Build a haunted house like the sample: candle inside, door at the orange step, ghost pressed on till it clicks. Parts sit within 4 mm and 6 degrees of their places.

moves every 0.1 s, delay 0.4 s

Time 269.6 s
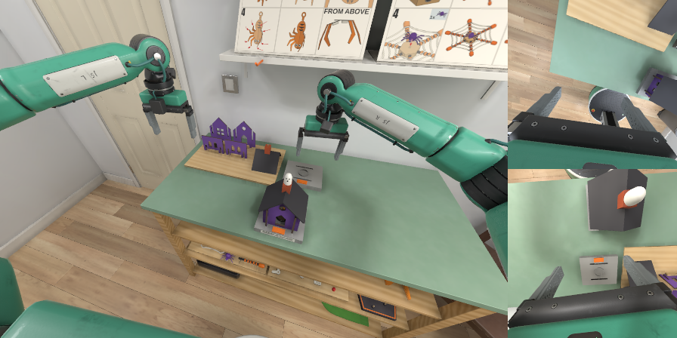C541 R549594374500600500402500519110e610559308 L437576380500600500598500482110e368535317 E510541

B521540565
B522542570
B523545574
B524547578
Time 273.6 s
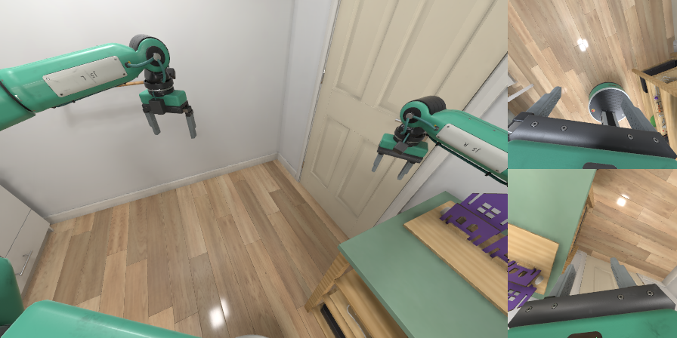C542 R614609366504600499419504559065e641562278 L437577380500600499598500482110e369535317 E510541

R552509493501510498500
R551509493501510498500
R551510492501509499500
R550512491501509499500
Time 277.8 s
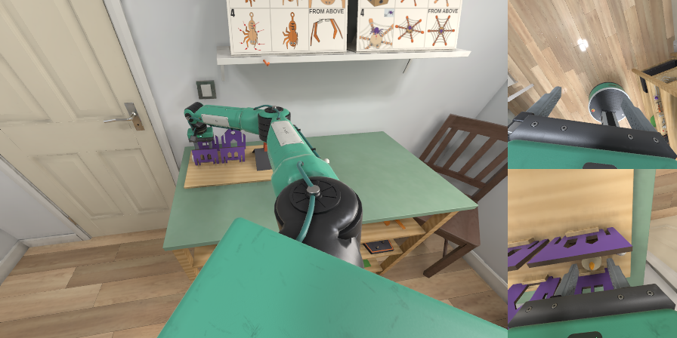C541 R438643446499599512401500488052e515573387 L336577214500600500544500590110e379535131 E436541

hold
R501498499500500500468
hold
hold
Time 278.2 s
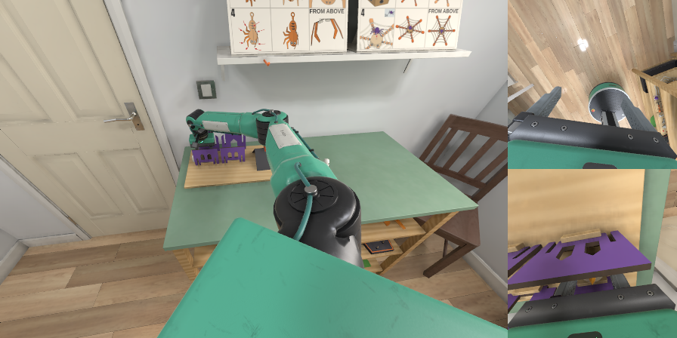C541 R438648446499599513401501488052e514575387 L337577214501600500544500590110e379535131 E436541

hold
hold
hold
hold
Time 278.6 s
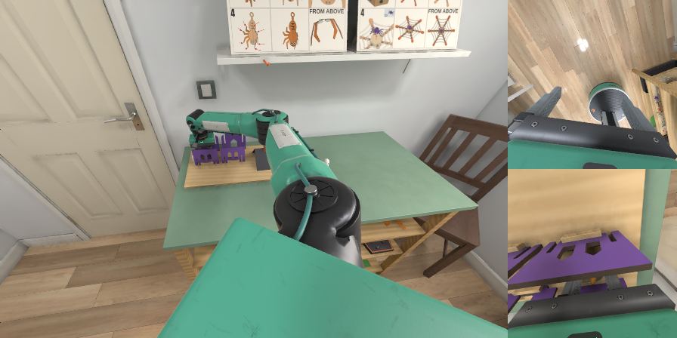C541 R438648446499599512401501488036e514575387 L336577214501600500544500590110e379535131 E436541

hold
R501498498
R501497497
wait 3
R501492499501501500500
R504485499502501500500e505493501
R515482500503504501500e517490502
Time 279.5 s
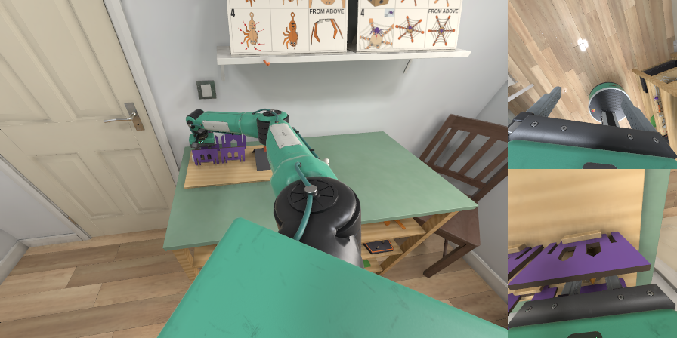C541 R438648445499599513401501488036e514575387 L336577214501600500544500590110e379535131 E436541

R527481502504508502500e528490502
R537478503502511502500e534488501
R544475505500514502500
R546474505499515503500
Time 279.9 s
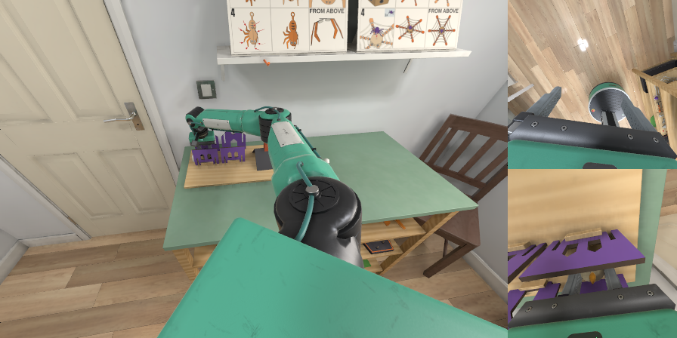C541 R441643445499599516400501491036e519572387 L337577214501600500544500590110e379535131 E436541

R546475505498515503500
R547476505498516502500
R547477505498516501500
R548478504498516501500
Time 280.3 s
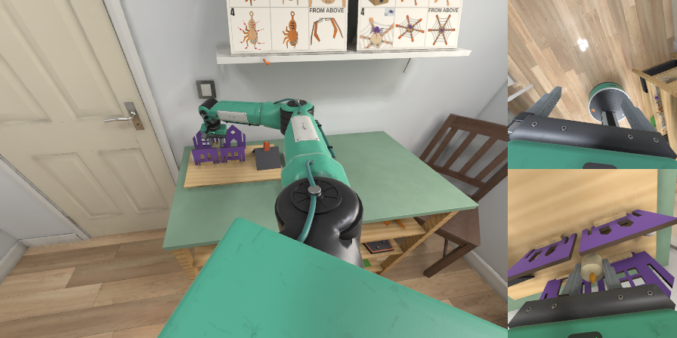C541 R456634447499598518400498508036e532567387 L336577214501600500544500590110e379535131 E436541

R549480503498516502500
R551482503498516502500
R552484502498517501500
R552488501498518500500
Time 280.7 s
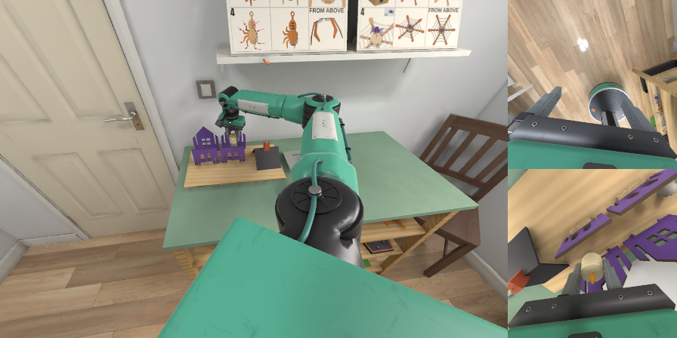C541 R480623450500599515407495535036e552561383 L336577214501600500544500590110e379535131 E436541

R552492500498518500500
R550496498498517500500
R550500496499517499500
R549506494499518499500e523494485
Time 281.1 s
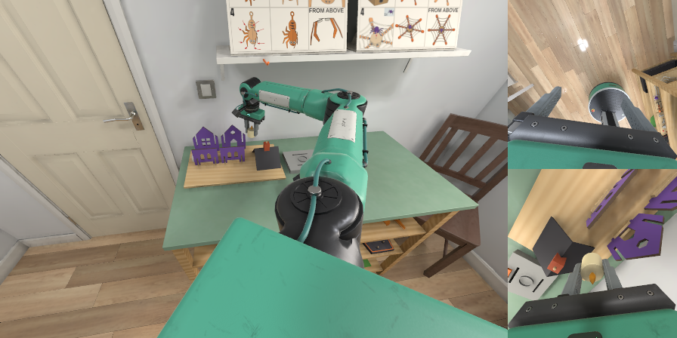C541 R502616451501599512419494559036e566557377 L336577214501600500544500590110e378535132 E436541

R548511492499519499500e521497486
R545516490499518499500
R544521488499518499500
R543525486499517499500
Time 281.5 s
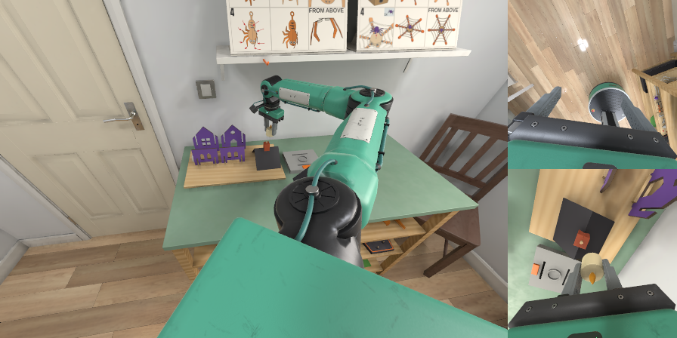C541 R524617450505600509438496578036e577553370 L336577214501600500544500590110e378535132 E436541

R542527486499517498500
R538527486499517498500e510499491
R534525487499515498500
R525518490500511499500
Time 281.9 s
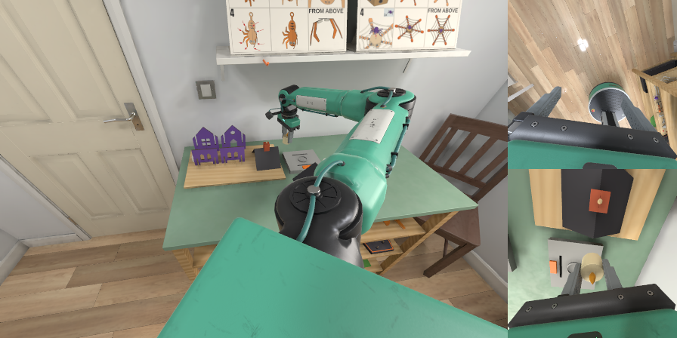C541 R544627445508600505462498592036e585551364 L336577214501600500544500590110e378535132 E436541

R517511492500508499500
R509504495
hold
hold
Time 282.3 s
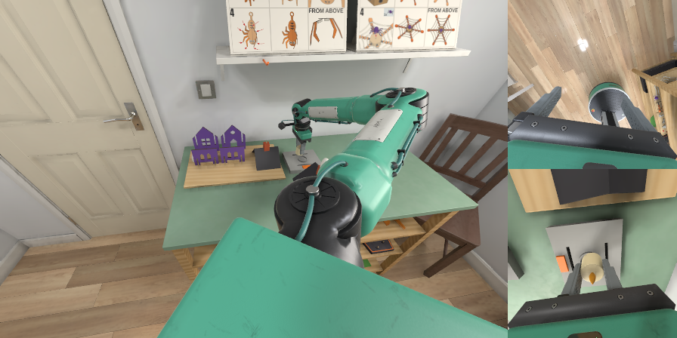C541 R557638440512599502482500598036e588550361 L336577214501600500544500590110e378535132 E436541

hold
hold
R501504500
R501509500501500500500
R500510500
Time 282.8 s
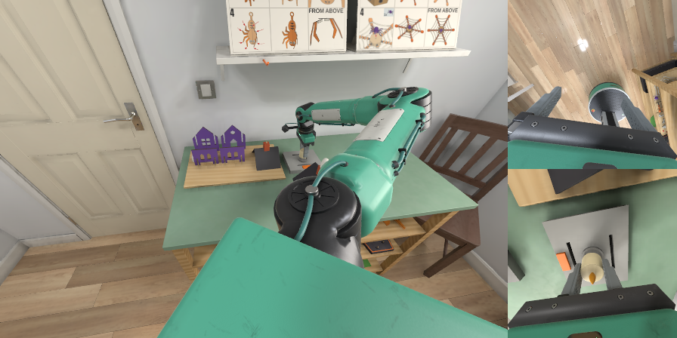C541 R561640439512599501487500599036e589549360 L336577214501600500544500590110e378535132 E436541

R500508499
R501504499
hold
R500500499
